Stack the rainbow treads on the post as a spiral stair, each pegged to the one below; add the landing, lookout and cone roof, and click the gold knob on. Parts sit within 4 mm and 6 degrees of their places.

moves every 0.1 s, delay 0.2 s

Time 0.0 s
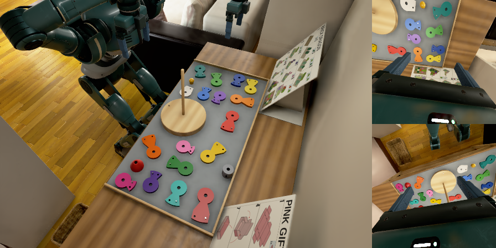C551 R456623436500600500552500586110e393583397 L549635482500600500552500585110e523592551

hold
B500498501
B502494502
B503489504
B505483506
B506478508
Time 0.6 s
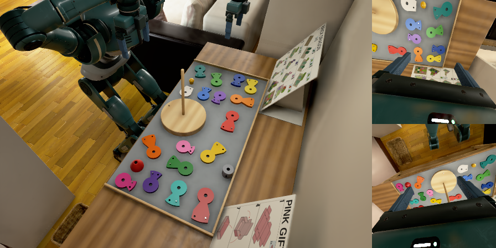C551 R456623435500600500551500586110e393583396 L549635481500600500552500585110e522592550

B507474510
B508470511
B509467512
B510466513
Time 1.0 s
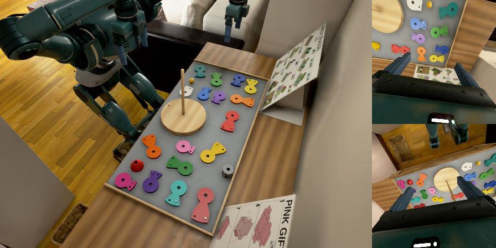C551 R456623425500600500549500587110e393583386 L547635474500600500550500587110e519592544

B510465514
B510465513
B510466513
B509468512
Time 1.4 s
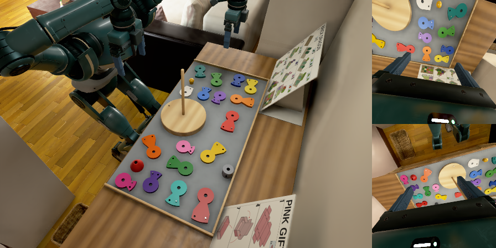C551 R455623412500600500545500589110e394583371 L544635464500600500546500589110e513592533

B508470511
B507474510
B506479508
B505484506
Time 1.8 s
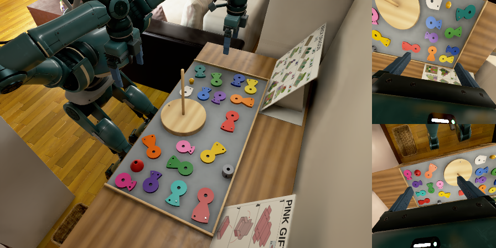C551 R455623399500600500542500591110e396583356 L542635455500600500543500590110e509592522

B503489504
B501494502
hold
hold
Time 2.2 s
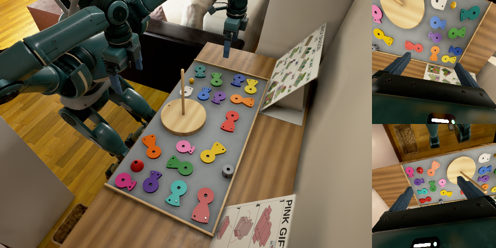C551 R455623393500600500541500591110e397583348 L542635451500600500541500591110e507592516

hold
hold
R500501499500500500464 L500501499500500500464
R503504496 L500506496500499500500
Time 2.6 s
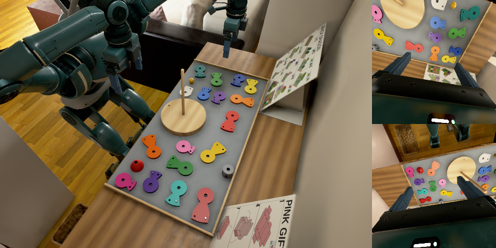C551 R455623393500600500541500591110e397583347 L542635451500600500541500591110e506592516

R507508490500502500500 L501512490500497500500
R513515482500509500500 L501523481500490500500
R519522475500518500500 L501533473500481500500
R522526470500532500500e502507495 L502541467500466500500
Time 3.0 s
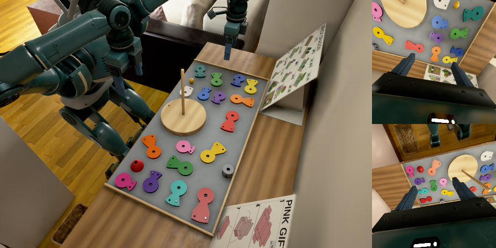C551 R457625390500600500543500590083e397584346 L542639448500600500538500593086e507593514

R522526469500543500500e501504497 L502544463500454500500
R520523472500548500500 L501546462500448500500
R518521475500551500500e506509495 L502547462500446499500
R517520477499551499500e507510495 L502548462499446499500
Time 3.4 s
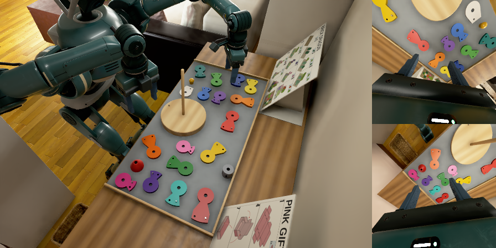C551 R466636377499600500583500556074e399587344 L542657433499600501482499598074e509598502

R516519478499551499500e507511494 L502548462499449499500
R515518479500552500500e508510495 L502546464499461500500
R515519478500552500500e509511495 L501543468499474500500
R516519478499551500500e510514494 L501534477500486499500
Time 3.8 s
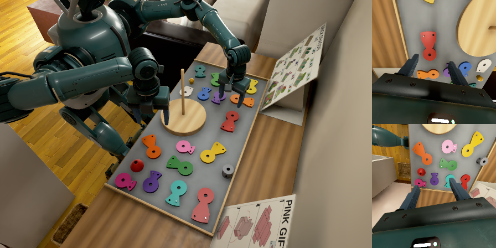C551 R473645367500600500598500482074e402591342 L542678416499600501418499558074e508609484

R516518478500551500500e510513495 L501524486
R515518478500551500500e509509498 L501515494
R515518479499551500500e510511497 L500509498
R516519479499552500500e511510498 L500503500
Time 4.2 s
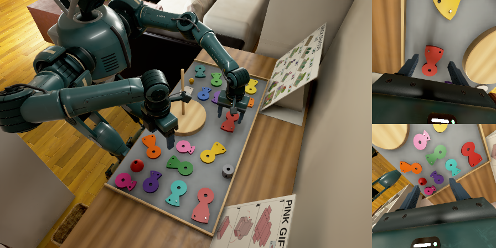C551 R480653357500600501556501417074e406597339 L543691408500600501409499542074e504622470

R516519478499552499500e511511498 L500501500
R515518478499551500500e512511499
R515519478500551500500e513507501
R516519478500552500500e514509501
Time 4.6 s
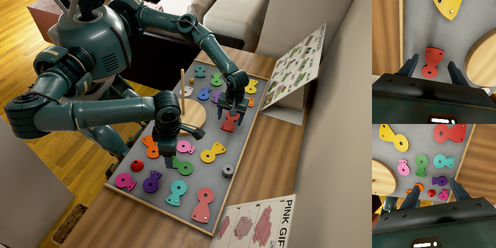C551 R487662347500600500482500402074e411601339 L543693407500600500410500543074e504624470

R516519478499552500500e514514500
R515520478499551500500e516511502
R516520478500551500500
R519523474500550500500
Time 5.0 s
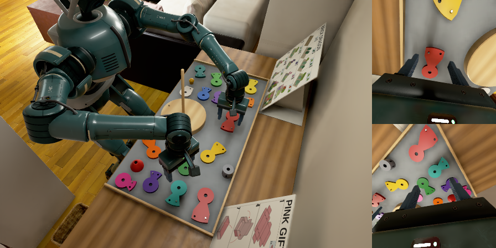C551 R494670337500600500417500444074e418606339 L543693407500600500410500543074e504623470

R521528469499548500500e526523506
R522531468499538500500
R522531469499525500500
R517526476499513500500
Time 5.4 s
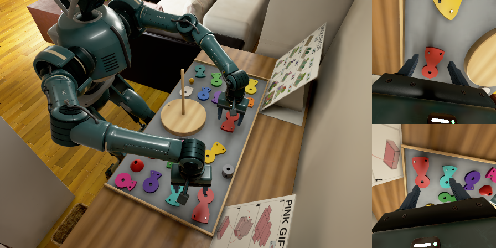C551 R502681325500600500401499514074e428613341 L543693407500600500410500543074e504623470

R511520485
R506513493500500499500
R502508498
hold
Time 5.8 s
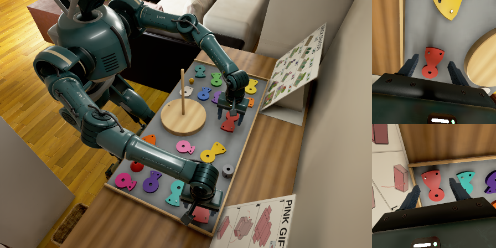C551 R508691316499600500405499531074e440624347 L543693407500600500410500543074e504623470

R500501499
hold
hold
hold
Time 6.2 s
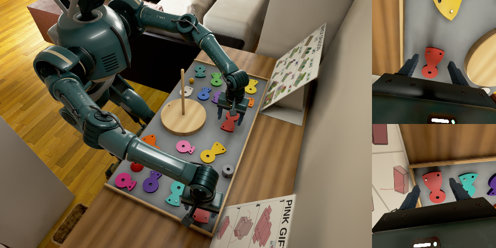C551 R509693316500600500405500530074e441626347 L543693407500600500410500543074e504623470

R501505500
R503511500
R503520500
R501525499499499499500
R500522499
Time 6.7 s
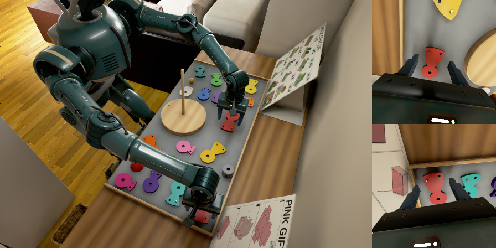C551 R510696316500600500405500530074e442628348 L543693407500600500410500543074e504623470

R500514500
R501506501
R500502500
hold
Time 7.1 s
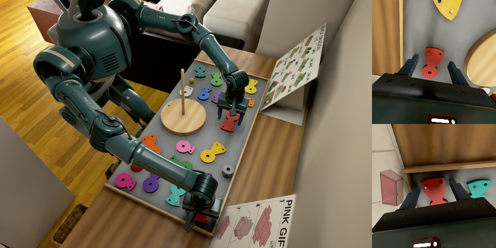C551 R510704316501600499404501529074e443632349 L543693407500600500410500543074e504623470

hold
R500501500500500500460
R500501500500500500460
R500501500500500500460
R500501500500500500460
R500501500500500500490
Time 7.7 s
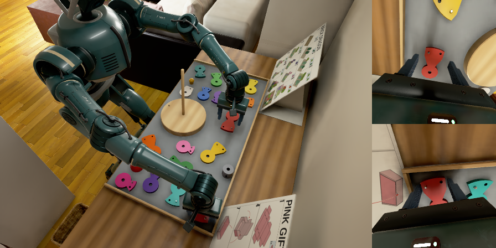C551 R510704316501600499404501529060e444633349 L543693407500600500410500543074e504623470

R500501500500500500490
R500497500500500500490
R501491500
R500479503
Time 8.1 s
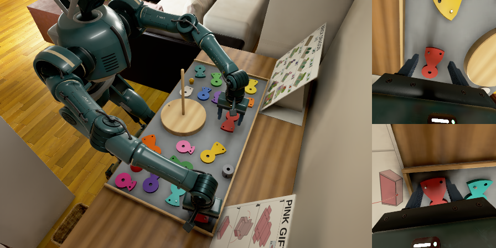C551 R510704316501600500404501529055e444633349 L543693407500600500410500543074e504623470

R498467510500498500500
R495458520500491500500
R492452530500480500500
R490450535501468500500
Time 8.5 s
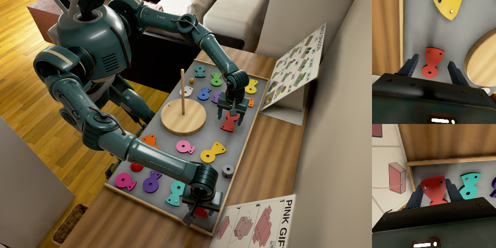C551 R509694319501600499404501527055e441626347 L543693407500600500410500543074e504623470

R490453536501458500500
R492459534501452500500e486477498
R492464531501449501500e490480501
R492467529500449501500
